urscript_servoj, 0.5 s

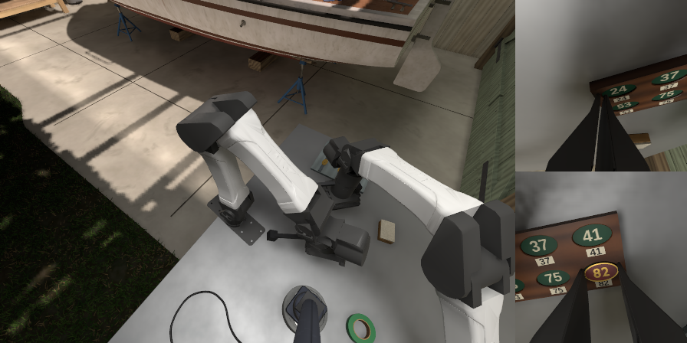R joints 61 45 64 71 90 98, 250 126 22, 0 0 -100, 60 80 0, 31. L joints 80 -10 138 31 108 9, 150 62 24, 37 -28 -89, 88 43 23, 4. Camera -106 50 636, 43 40 -81, 68 -73 0
servoj([1.0560, 0.7903, 1.1167, 1.2364, 1.5673, 1.7032]) # right
rq_move(150) # right
servoj([1.3916, -0.1739, 2.4083, 0.5362, 1.8866, 0.1650]) # left
rq_move(242) # left

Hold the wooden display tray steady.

servoj([1.0560, 0.7902, 1.1132, 1.2455, 1.5673, 1.7014]) # right
rq_move(159) # right
